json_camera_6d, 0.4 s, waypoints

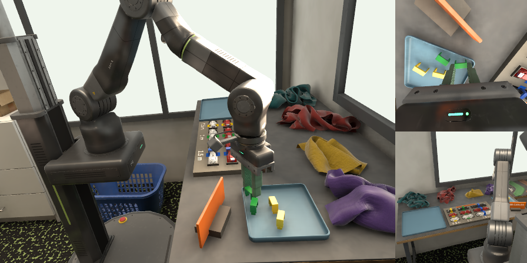R 133 138 622, 11 90 41, -40 -34 85, 28. Base. Camera 433, -11 -90 -41
{"arm": {"position": [0.133, 0.138, 0.622], "rotation": [-0.909, 0.261, -0.324, -0.401, -0.339, 0.851], "gripper": 0.028}, "base": [0.000, 0.000, 0.000]}

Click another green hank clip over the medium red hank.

{"arm": {"position": [0.130, 0.106, 0.616], "rotation": [-0.897, 0.272, -0.349, -0.428, -0.332, 0.841], "gripper": 0.000}, "base": [0.000, 0.000, 0.000]}
